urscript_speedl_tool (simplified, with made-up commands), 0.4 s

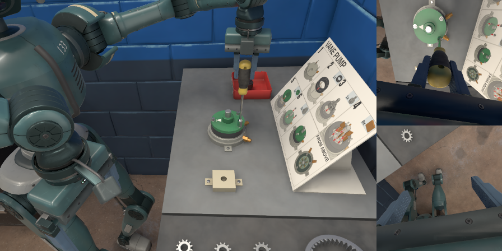R -180 391 232, 0 100 0, -37 0 -93, 110. L 135 379 643, 0 100 -1, 98 0 -20, 32. Base. Camera 636, -4 66 75, 100 6 0

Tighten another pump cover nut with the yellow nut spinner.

right: speedl(in_tool([0.000, 0.000, 0.000, 0.00, 0.00, 0.00]), a=5)
right: rq_move(0)
left: speedl(in_tool([0.000, 0.001, -0.012, -0.01, 0.01, -0.26]), a=5)
left: rq_move(255)
set_base([0.000, 0.000, 0.000])
